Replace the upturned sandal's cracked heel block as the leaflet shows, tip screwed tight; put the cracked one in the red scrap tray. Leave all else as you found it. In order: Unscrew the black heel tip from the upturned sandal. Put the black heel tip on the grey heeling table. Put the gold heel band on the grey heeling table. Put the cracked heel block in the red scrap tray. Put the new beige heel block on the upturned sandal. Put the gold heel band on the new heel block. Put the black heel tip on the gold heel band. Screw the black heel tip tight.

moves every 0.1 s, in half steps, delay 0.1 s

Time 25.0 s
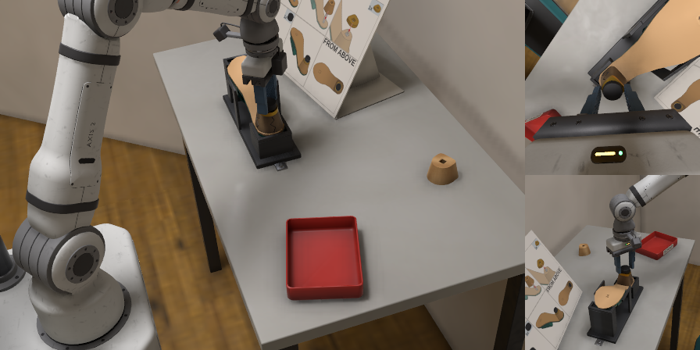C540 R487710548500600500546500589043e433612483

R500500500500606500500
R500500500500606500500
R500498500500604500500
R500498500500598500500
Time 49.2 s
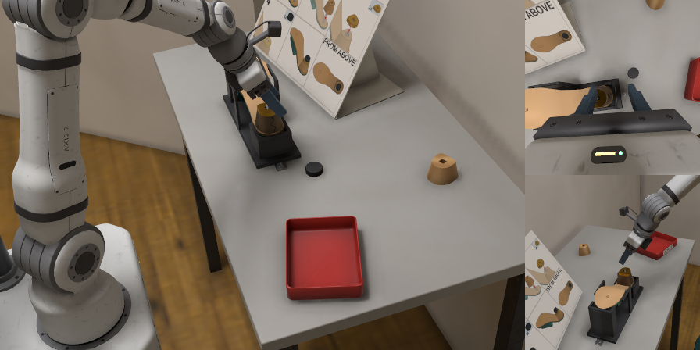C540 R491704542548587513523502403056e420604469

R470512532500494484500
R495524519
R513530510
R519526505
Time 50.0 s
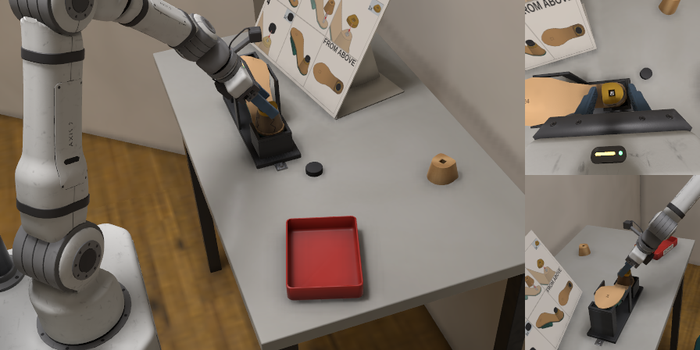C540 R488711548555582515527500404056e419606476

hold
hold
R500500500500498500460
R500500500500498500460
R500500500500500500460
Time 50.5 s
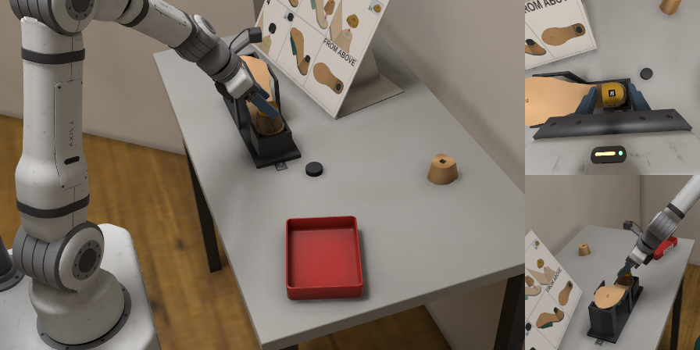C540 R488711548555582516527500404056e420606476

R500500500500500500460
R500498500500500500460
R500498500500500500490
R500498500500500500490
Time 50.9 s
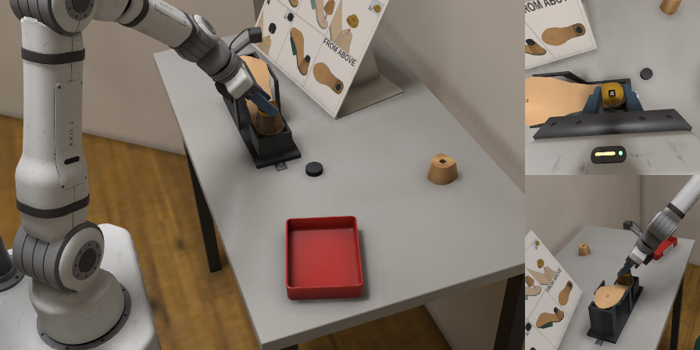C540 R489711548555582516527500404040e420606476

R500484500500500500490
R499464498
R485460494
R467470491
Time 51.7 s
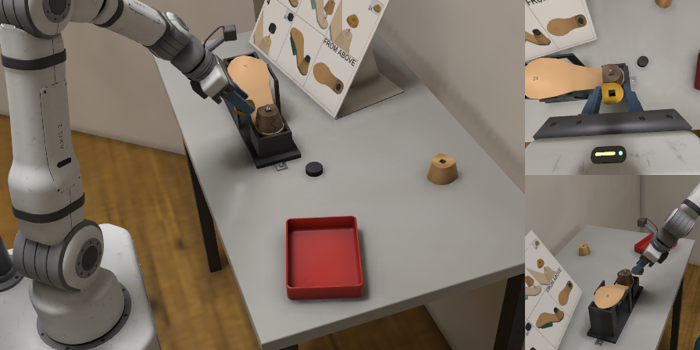C540 R475708544555582516527500404040e413603469

R442598483498502501500
R460598489
R479582494
R490560498
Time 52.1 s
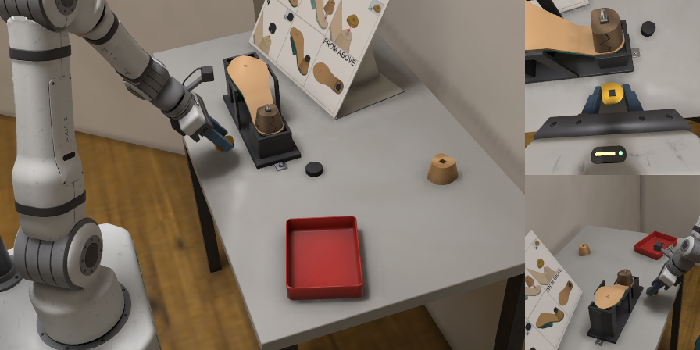C540 R464729541555582514526500403040e413606478

R497540497
R499528498
R500516500
hold
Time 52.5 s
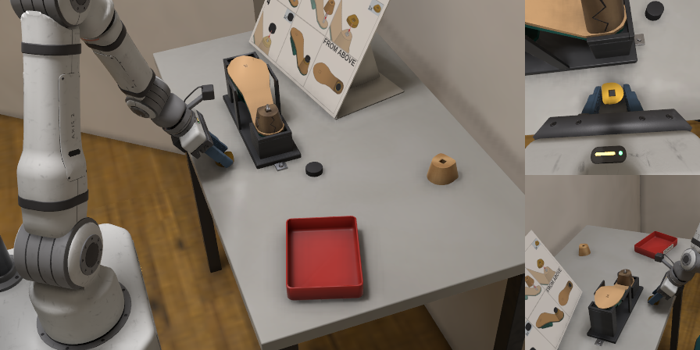C540 R463737541555582515526500403040e415609486

R500502500500502500500
hold
R500500500500500500500
hold
hold
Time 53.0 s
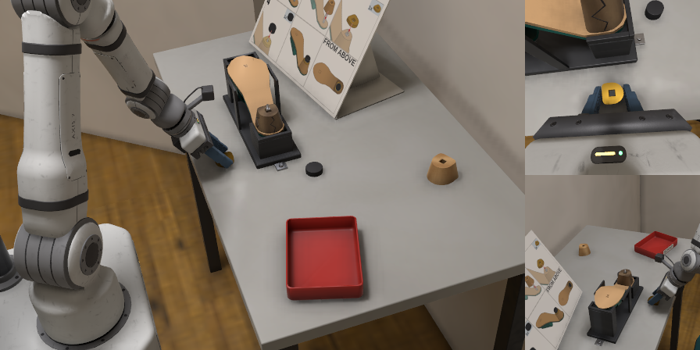C540 R463737541555582514525500403040e415610487

hold
R500500500500500500526
hold
hold
hold
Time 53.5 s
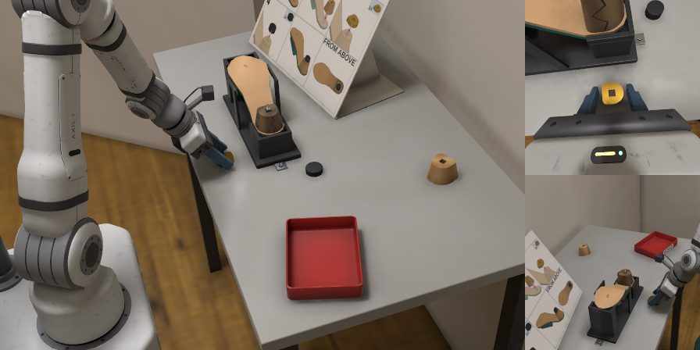C540 R463737541555582514525500403055e415610487

hold
hold
hold
R493488498
R483472495
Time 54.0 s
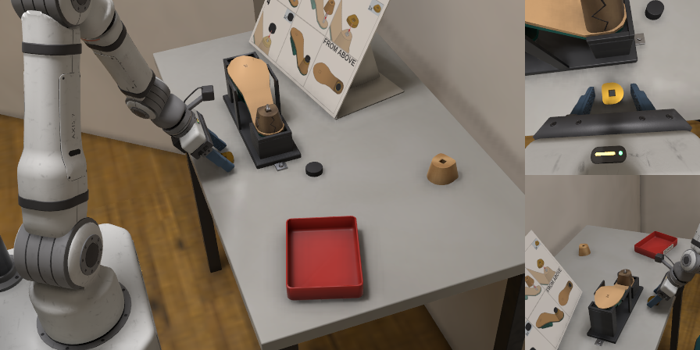C540 R463737541555582514525500403066e415610487

R490450498
R514432504500498500500
R544422513
R566420518500496500500
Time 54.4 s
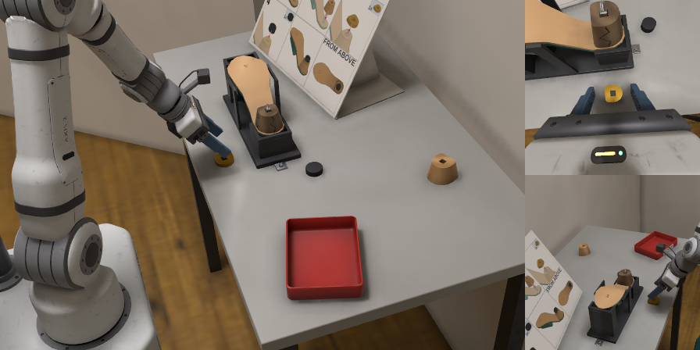C540 R463725541555582515526500403066e412606478

R576426521500496500500
R576436521500496500500
R564460518
R547488513
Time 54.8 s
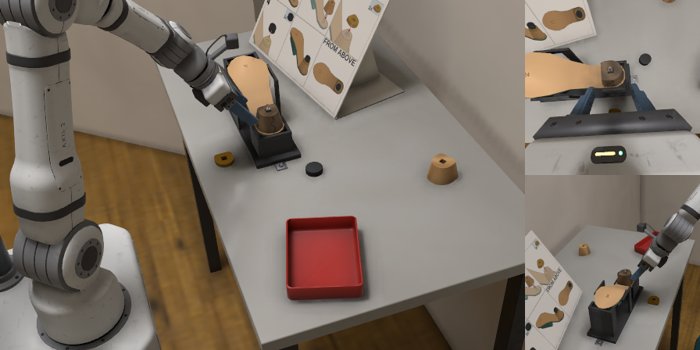C540 R479710546555582516528500404066e415604471

R534512511
R530528509
R523534507
R521528506
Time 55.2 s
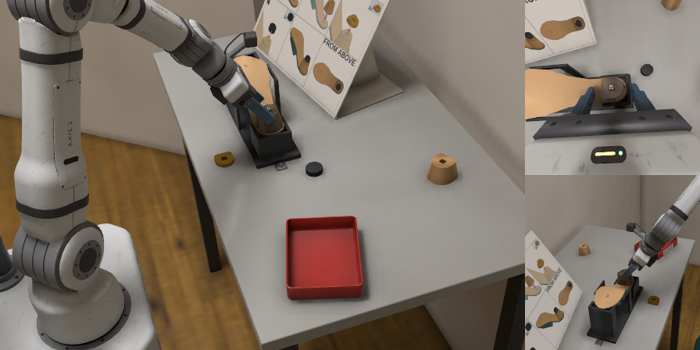C540 R487714548555582516529500404066e419606476

R514516504
R506508501
R500504500
hold
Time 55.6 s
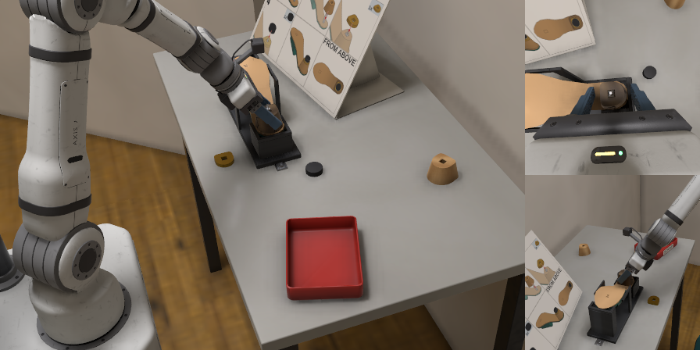C540 R489717548555582516529500404066e422607479

hold
R500500500500500500460
R500500500500500500460
R500500500500500500460
R500498500500500500460
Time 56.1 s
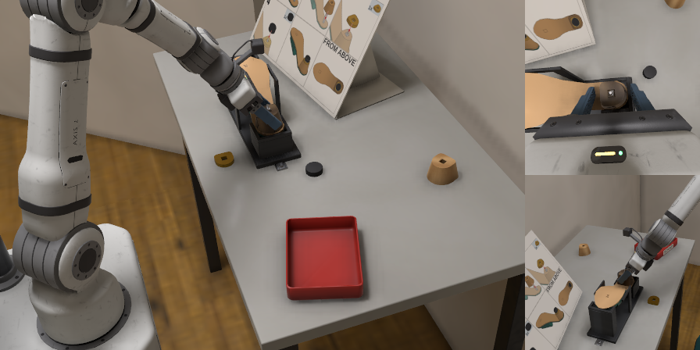C540 R489717548555582516529500404060e422607479

R500498500500500500460
R500500500500500500490
R500500500500500500490
R500486500500500500490
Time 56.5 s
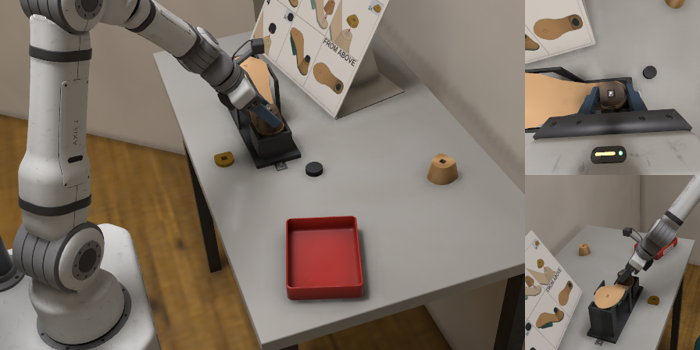C540 R489717548555582516529500404049e422607479

R500462500
R499444498
R499440498
R501440494
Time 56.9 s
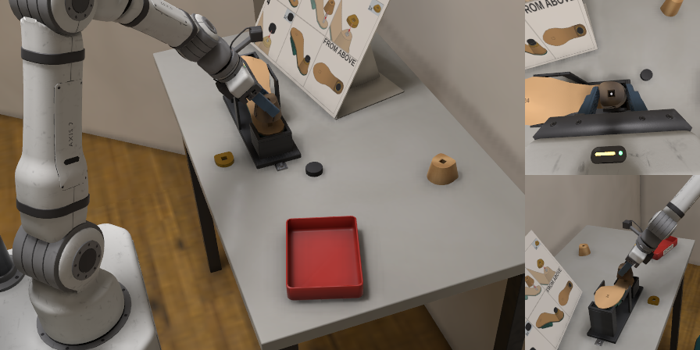C540 R489709548555582516529500404049e420606475

R506444485500504500500
R514456457500510500500
R522472425500516500500
R527488400500520500500
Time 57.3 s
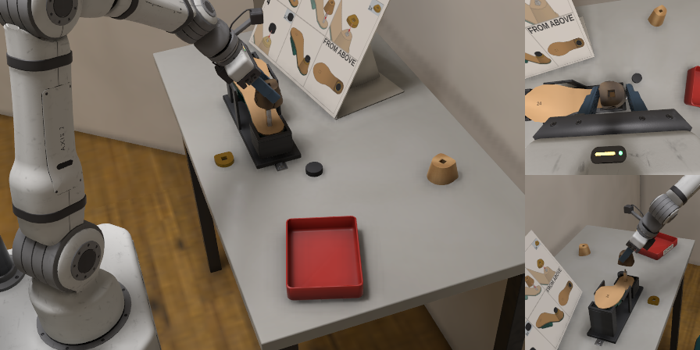C540 R491698542555582514524500403049e416603468

R530500388499524498500
R532512384499526498500
R533518383500528500500
R532522381500530500500
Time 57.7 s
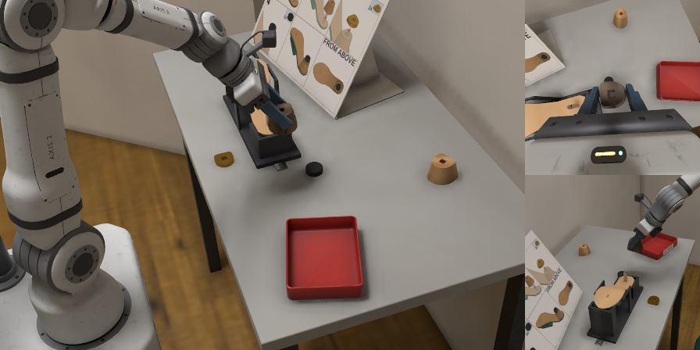C540 R497699518557582504507501400049e413601458

R532524384497530500500
R530528385497530500500
R530532385499530498500
R530536385500528500500
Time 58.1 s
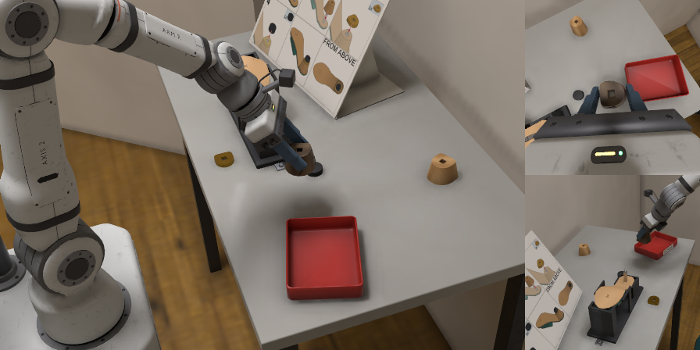C540 R504705493556582492485500401049e412600453

R530540388498526501500
R528542395497524500500
R524544403499522498500
R517542426499516498500
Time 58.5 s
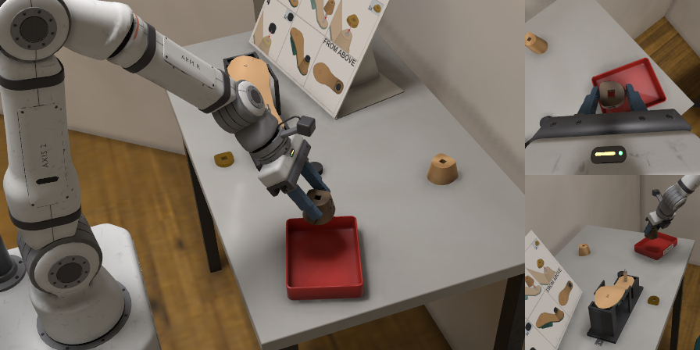C540 R510713470554582481467500406049e417601452

R510538456500510500500
R505526481
R502514493500502500500
hold
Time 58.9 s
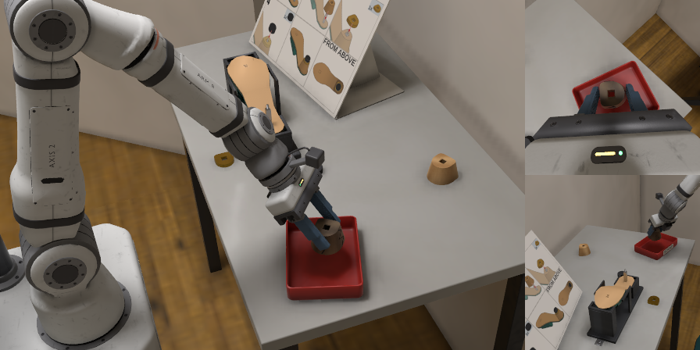C540 R512720461553582478461500408049e423602453

hold
hold
R500504500
R500520500
R499536498
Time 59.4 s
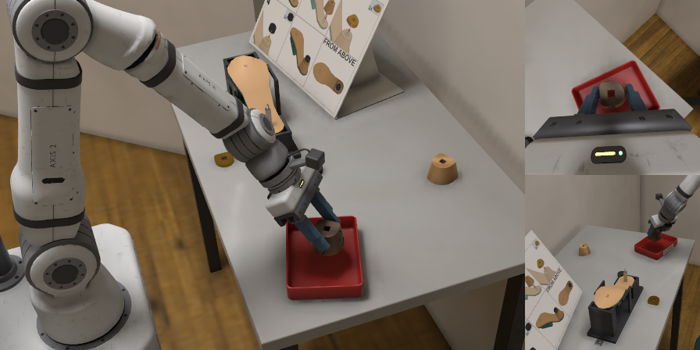C540 R512721461553582478461500408049e424602453

R500546500
R500546500
R500536500
R497522500
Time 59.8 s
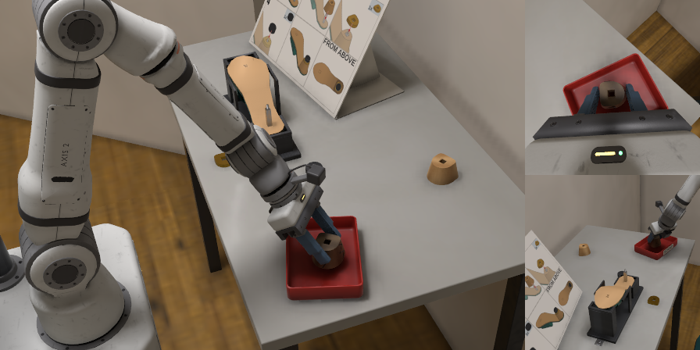C540 R512730461553582478461500408049e432605457

R497510500
R500502500
hold
hold
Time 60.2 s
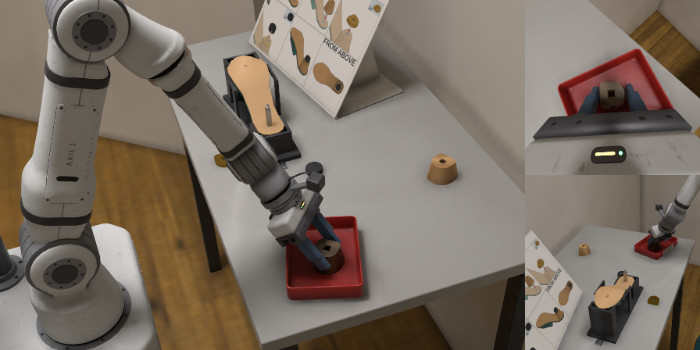C540 R512733461553582478461500408049e435606458

R500500500
hold
hold
hold
R500500500500500500521
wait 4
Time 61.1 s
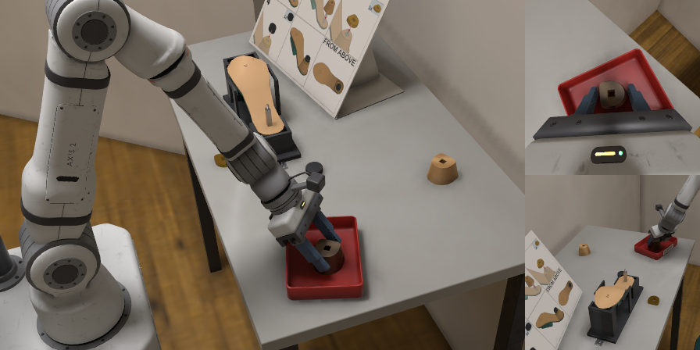C540 R512733461553582478461500408060e435606458

hold
R498490501
R496466501
R498446507504504499500
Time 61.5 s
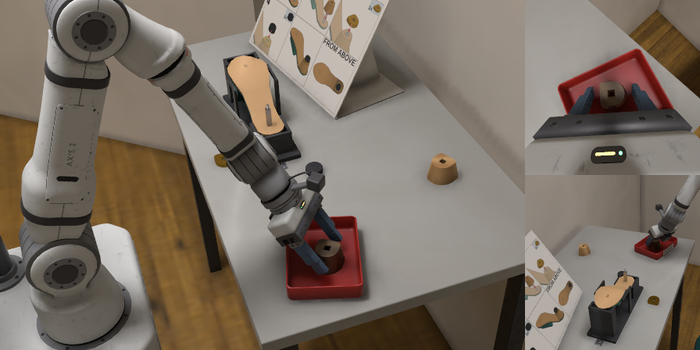C540 R512732461553582478461500408070e434605457

R508438516516516497500
R529442533532530495500
R557454554548546492500
R578468570559560493500
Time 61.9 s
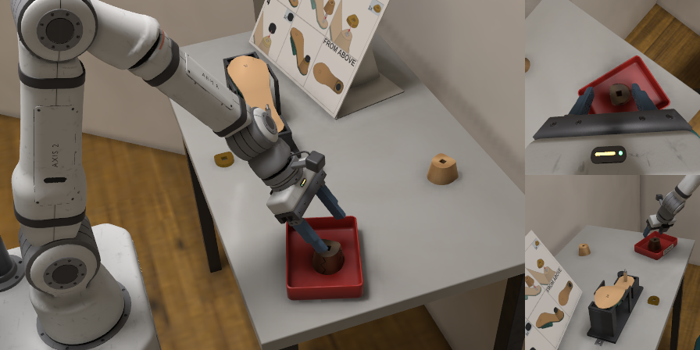C540 R514720465552583482451512414070e425602454

R586484577567566497500
R585492575570568500500
R581496571569568503500
R579502572569570506500
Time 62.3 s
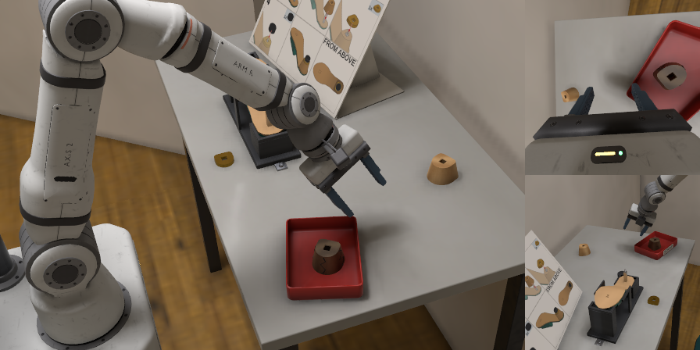C540 R531715481550587498420545460070e435606457

R579506572569570508500
R582510572567570512500
R583512574566568518500
R585516575566566521500
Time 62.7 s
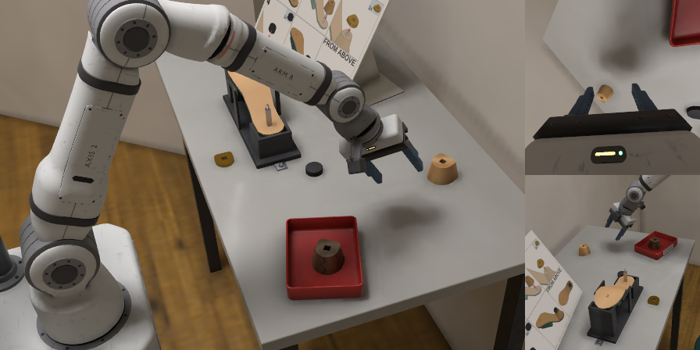C540 R549716496548586516414543528070e449612462

R582522572559560522500
R571528561546548519500
R548530543531530513500
R527524524518516506500
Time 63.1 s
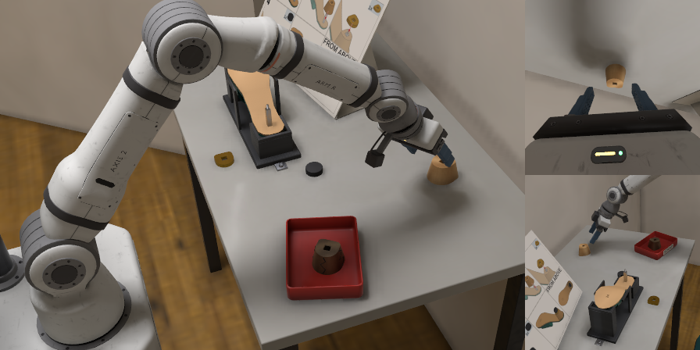C540 R566721511545583532433508574070e464624467

R510512510507506502500
hold
hold
hold
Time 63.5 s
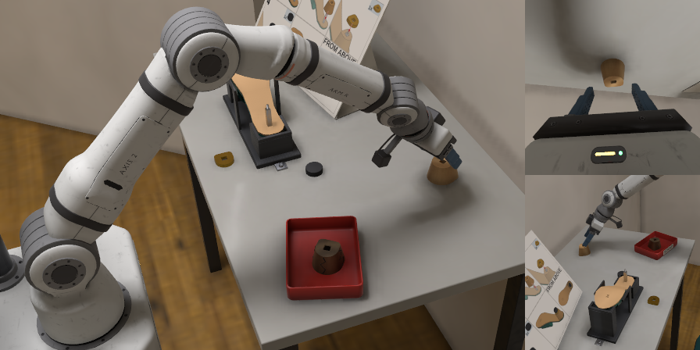C540 R570724514545582535439500579070e468628468

R504516505500498500500
R507530512500494500500
R513538515
R514532514
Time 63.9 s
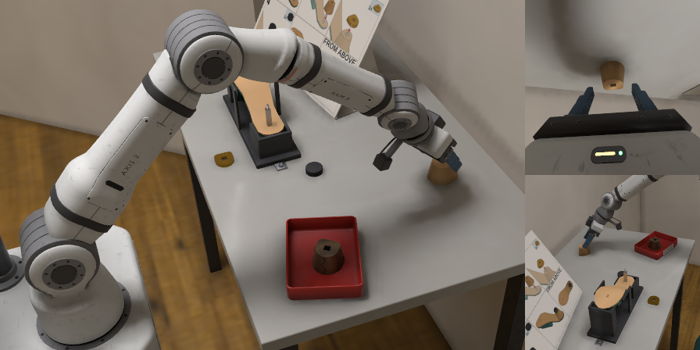C540 R570727516545582536437500578070e470630469

R510526510500498500500
R508518506
R505510503
R503504503
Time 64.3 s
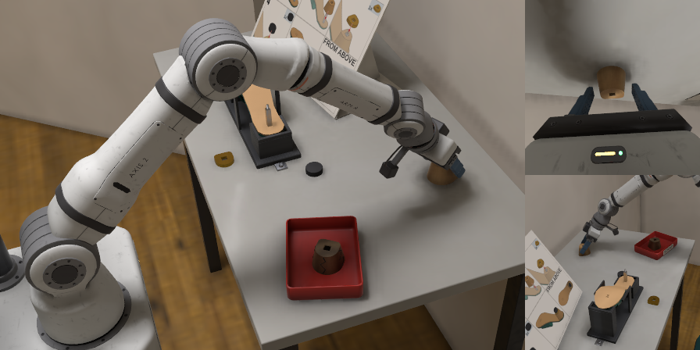C540 R573733518544582536436500577070e474634471

hold
hold
R500500500
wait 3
R500498500500500500460
R500500500500500500460
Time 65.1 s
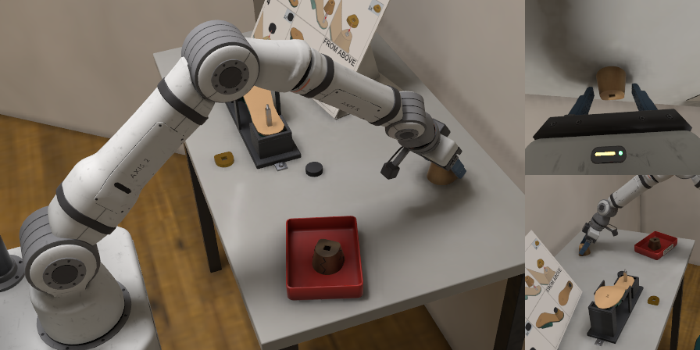C540 R574734518544582536436500577070e474635471

R500500500500500500460
R500500500500500500460
R500498500500500500460
R500498500500500500460
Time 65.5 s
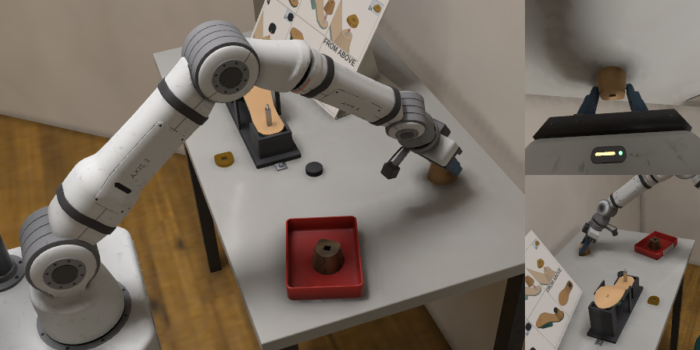C540 R574734518544582536436500577049e474635472

R500498500500500500490
R499500498500500500490
R497486500500498500490
R496462501502496499500
R482440507502488499500
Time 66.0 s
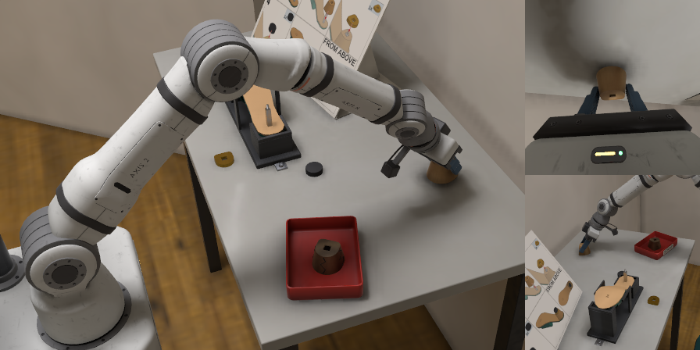C540 R573732519544582537435500576048e474635471

R457428517500478500500
R432426527498470501500
R414436534500466500500
R404448537501462502500
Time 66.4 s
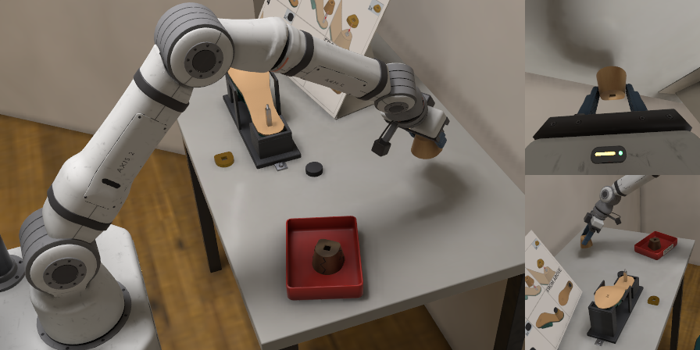C540 R563717523537582544423501564048e466626469

R398458539501458502500
R395464539498456501500
R392468539498456501500
R391474540500456500500
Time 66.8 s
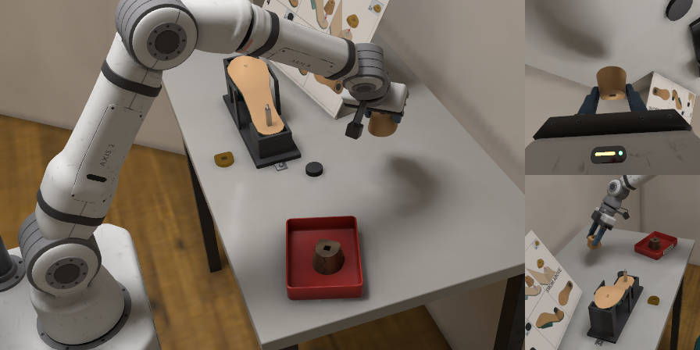C540 R541708531522582553407501538048e454617468

R388478540501456502500
R388480540501456502500
R388482540500456500500
R389486539498458501500
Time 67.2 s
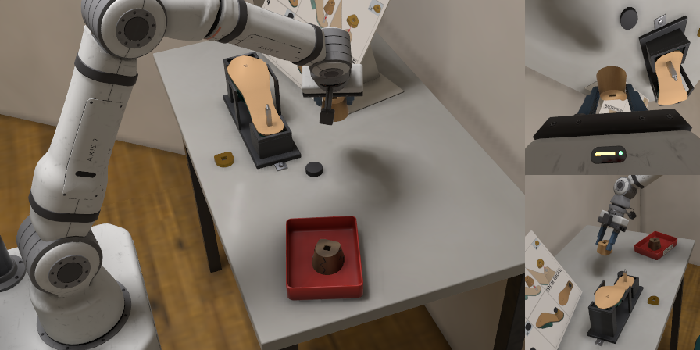C540 R517703539505582557400501507048e444611467

R388488537498460501500
R397492535501464502500
R407496532501470502500
R429502524498480501500
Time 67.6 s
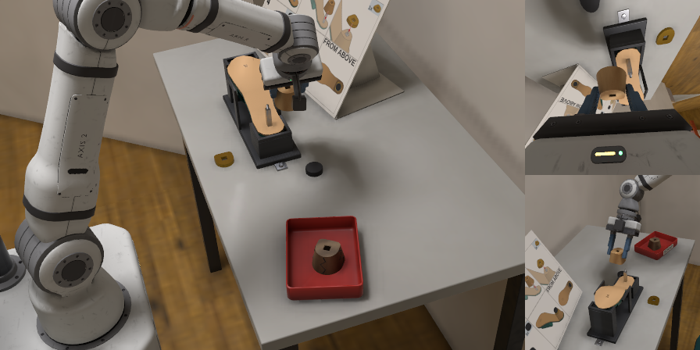C540 R495701547489582556402501480048e436608468

R457506514500488500500
R479508506500494500500
R491508502
hold
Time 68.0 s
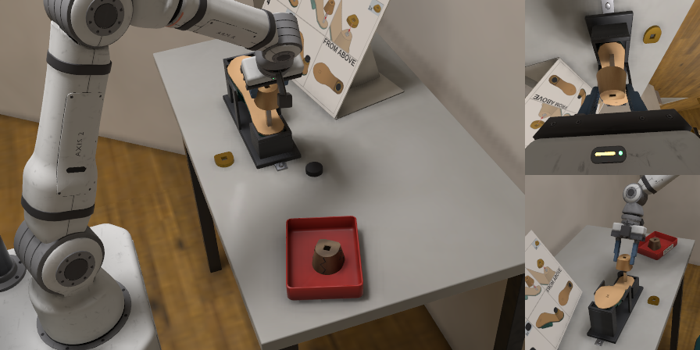C540 R487702550484582555404500472048e433607469

hold
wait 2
R498500501
R497502505500502500500
R495506507500504500500
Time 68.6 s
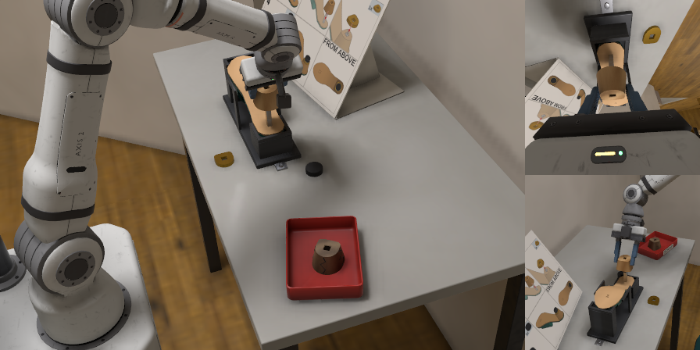C540 R486703550484582555404500472048e433607469

R497508503
R500510500
R500510500
R500510500
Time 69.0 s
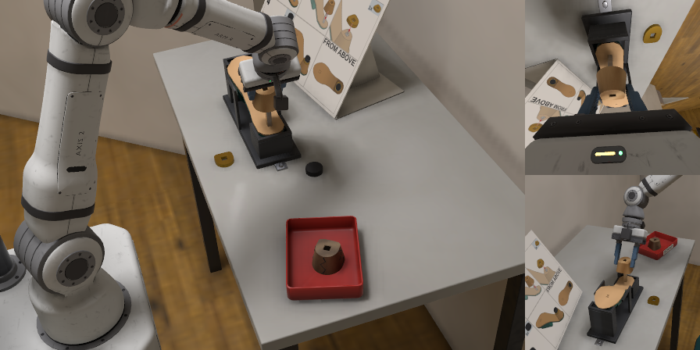C540 R486704551485582555404500473048e433607470

R499510498
R499510498
R500510500
R500510500
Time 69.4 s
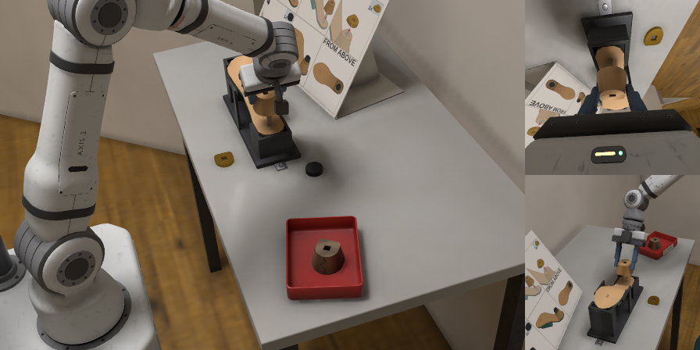C540 R486707551485582555404500473048e434608471

R500510500
R500510500
R500510500
R500510500
